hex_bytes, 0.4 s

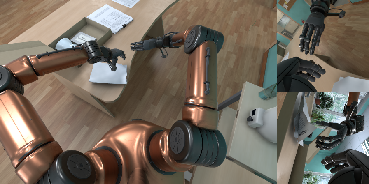R -6 572 581, -74 50 45, -66 -43 -62, 76, tips 13 -5 105, 17 84 106, 3 83 106, -10 84 102. L -105 571 465, 4 100 7, -56 8 -83, 68, tips 13 1 104, 18 -77 105, 3 -81 105, -11 -83 102. Camera 1401, 0 90 44, 100 0 0

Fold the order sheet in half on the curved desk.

8007FF7FF8008008001038008008008008008008008008008008008008147B794C77D8007795DB7FD7A38047FF85C7FF8068538008018487FF
